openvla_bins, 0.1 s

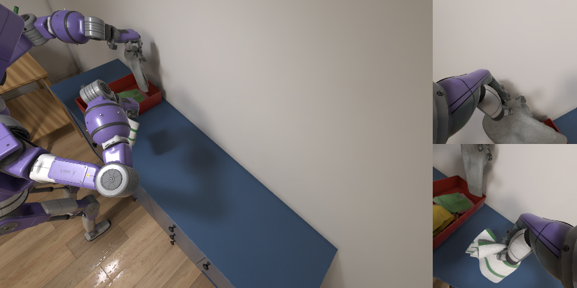R -367 -107 887, -23 59 78, 64 -51 57, 5, tips 15 27 125, 22 48 125, 7 47 125, -10 43 56. L -366 -435 1005, 5 33 94, -68 70 -21, 4, tips 16 -29 124, 26 -47 125, 6 -47 126, -10 -44 55. Base. Camera 1000, 16 -53 -83

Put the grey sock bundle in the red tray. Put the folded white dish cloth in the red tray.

128 128 128 128 128 128 0 128 128 128 128 128 128 128 128 128 128 128 128 128 128 128 128 128 128 0 128 128 128 128 128 128 128 128 128 128 128 128 128 134 128
